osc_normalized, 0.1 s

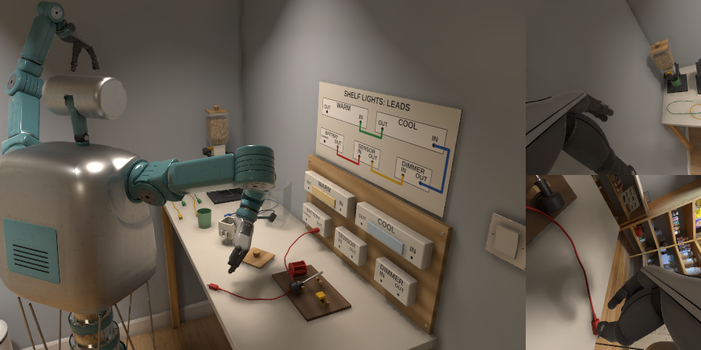R 142 -420 72, -15 39 -91, -93 -37 0, 13, tips 15 27 124, 16 67 125, 6 44 74. L 480 342 585, 0 0 -100, -100 0 0, 96, tips 15 12 123, 21 -106 124, 4 -106 125. Base. Camera -744 -841 706, 88 32 -34, 34 -94 0

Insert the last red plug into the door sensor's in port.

[-0.039, 0.043, -0.009, 0.011, -0.005, -0.142, 0.72, 0.000, 0.000, 0.000, 0.000, 0.000, 0.000, 0.000, 0.000, 0.000, 0.000, 0.000, 0.000, 0.000, 0.000, 0.000, -1.00, 0.000, 0.000, 0.000, 0.000, 0.000, 0.000, 0.000, 0.000, 0.000, 0.000, 0.000, 0.000]
